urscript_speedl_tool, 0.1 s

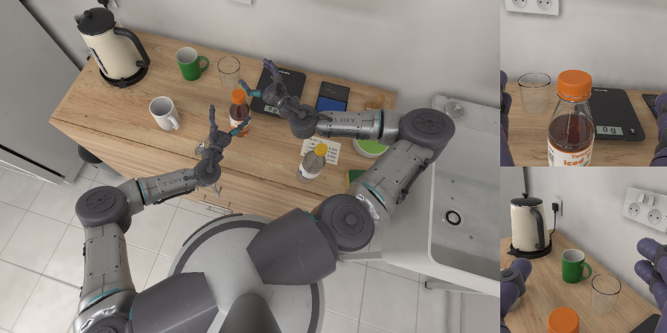R 10 495 429, -61 3 79, 78 -16 60, 62, tips 0 -37 96, 8 36 97, -8 36 97. L -53 585 373, 30 1 95, 95 0 -30, 83, tips 0 50 96, 8 -49 97, -8 -49 97. Camera 822, 0 93 36, 100 0 0

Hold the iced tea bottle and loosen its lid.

speedl(in_tool([0.051, -0.028, 0.091, 0.01, 0.07, -0.02]), a=5) # right
rq_move(65) # right
set_thumb([0.000, 0.000, 0.000]) # right
set_index([0.000, 0.000, 0.000]) # right
set_middle([0.000, 0.000, 0.000]) # right
speedl(in_tool([0.045, -0.017, 0.021, -0.08, 0.04, 0.01]), a=5) # left
rq_move(0) # left
set_thumb([0.000, 0.000, 0.000]) # left
set_index([0.000, 0.000, 0.000]) # left
set_middle([0.000, 0.000, 0.000]) # left
